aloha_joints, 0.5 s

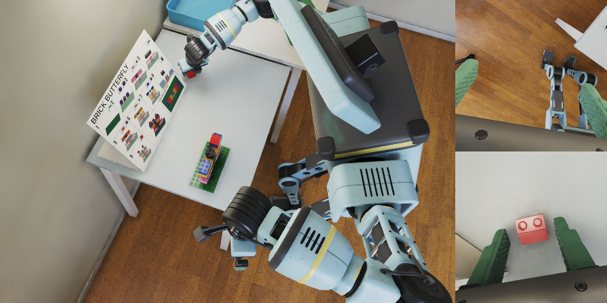R joints 91 58 -91 90 -123 73 104, 524 -448 772, 15 -31 -94, -89 -45 1, 49. L joints 15 127 28 112 130 -90 34, 386 355 1177, 0 0 -100, 0 -100 0, 110. Torso joints 428. Base. Camera 458 553 2023, -6 -45 -89, -100 2 5
[0.264, 2.225, 0.491, 1.946, 2.269, -1.563, 0.593, 1.00, 1.593, 1.019, -1.594, 1.573, -2.152, 1.280, 1.811, 0.45, 0.428, 0.000, 0.000, 0.000]

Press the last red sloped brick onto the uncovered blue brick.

[0.262, 2.225, 0.490, 1.947, 2.269, -1.562, 0.594, 1.00, 1.580, 1.012, -1.596, 1.558, -2.158, 1.267, 1.812, 0.16, 0.428, 0.000, 0.000, 0.000]
